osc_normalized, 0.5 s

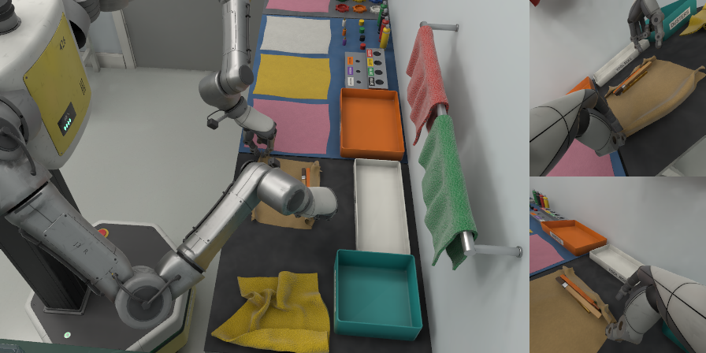R 666 -53 63, -14 27 -95, 95 29 -6, 31, tips 13 19 134, 17 84 136, 6 47 80, -11 44 71. L 525 155 33, 2 0 -100, -99 12 -2, 0, tips 17 -43 132, 18 -58 133, 7 -49 67, -11 -46 60. Base. Camera 608 -766 1036, -5 64 -77, 100 7 0

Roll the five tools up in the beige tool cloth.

[0.015, 0.011, -0.132, 0.000, 0.000, 0.000, 0.41, 0.000, 0.000, 0.000, 0.000, 0.000, 0.000, 0.000, 0.000, 0.000, 0.000, 0.000, 0.000, 0.000, 0.000, 0.000, 0.000, 0.000, 0.000, 0.99, 0.000, 0.000, 0.000, 0.000, 0.000, 0.000, 0.000, 0.000, 0.000, 0.000, 0.000, 0.000, 0.000, 0.000, 0.000]
